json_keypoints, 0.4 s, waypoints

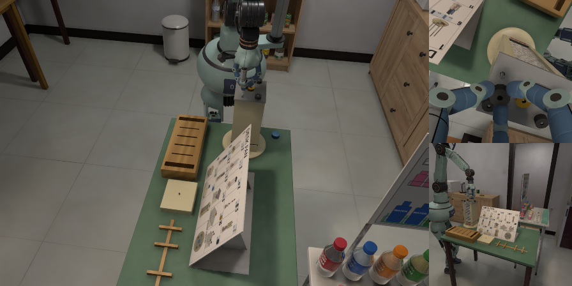R 362 -71 354, 1 0 -100, -89 46 -1, 18, tips 0 -16 146, 14 8 146, -16 9 146. Base. Camera 1279 -392 1041, -68 16 -72, 21 98 3
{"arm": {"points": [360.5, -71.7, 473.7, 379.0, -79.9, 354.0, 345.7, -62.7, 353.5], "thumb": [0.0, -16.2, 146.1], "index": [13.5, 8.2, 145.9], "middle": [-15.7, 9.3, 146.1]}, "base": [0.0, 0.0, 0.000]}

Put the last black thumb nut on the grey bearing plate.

{"arm": {"points": [356.9, -74.2, 461.0, 367.8, -79.4, 341.1, 347.7, -69.0, 341.0], "thumb": [0.0, -10.2, 144.1], "index": [6.5, 6.2, 142.9], "middle": [-7.0, 4.3, 141.2]}, "base": [0.2, 0.0, 0.000]}
